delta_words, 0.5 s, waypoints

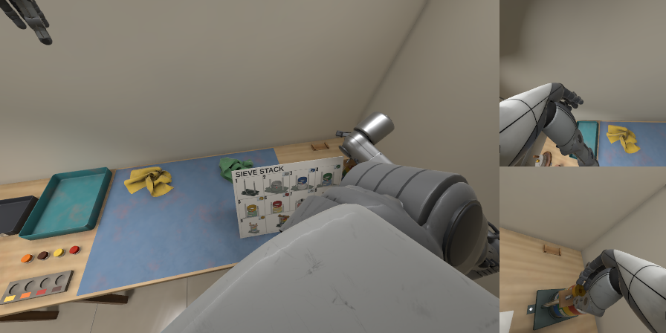R 420 561 513, 13 99 -7, 43 0 90, 20, tips 15 31 134, 25 68 135, 6 67 135, -12 62 132. L -397 114 428, 0 100 0, 69 0 -73, 104, tips 9 10 133, 25 -112 135, 6 -113 135, -11 -113 131. Base. Head -43 52. Camera 783, 0 79 62, 100 0 0

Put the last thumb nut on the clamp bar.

R down 12 cw 2 close 15t498514496i499490497m500495498 L right 0 tipaway 0 B500500500
